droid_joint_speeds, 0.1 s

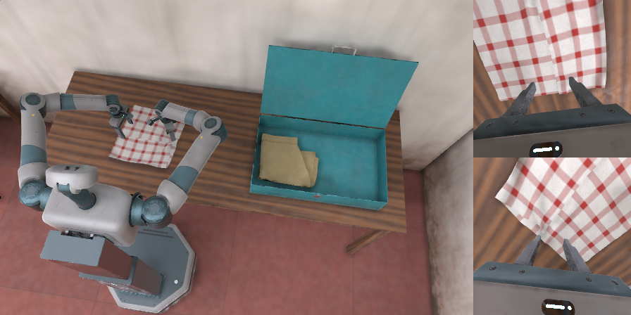R joints 89 25 -109 93 87 -71 -51, 625 -110 862, 0 0 -100, 87 48 0, 59. L joints 92 28 -114 96 90 -66 -32, 617 142 862, 0 0 -100, -99 15 0, 87. Torso joints 738. Base. Camera -274 -590 2601, 42 5 -91, 14 -99 1

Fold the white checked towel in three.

[-0.05, -0.10, 0.08, -0.44, 0.15, -0.07, 0.06, 0.54, -0.10, -0.16, 0.11, -0.60, 0.18, -0.09, -0.44, 0.36, 0.000, 0.000, 0.000, 0.00]
